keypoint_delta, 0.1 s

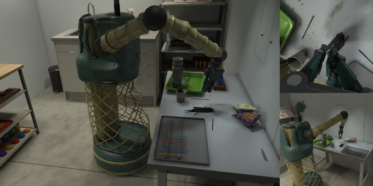R 403 640 1307, -19 98 8, 13 10 -99, 11. Base. Camera 778, -2 45 89, 100 4 0

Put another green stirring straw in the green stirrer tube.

R485510450482495499480495498 B500500500
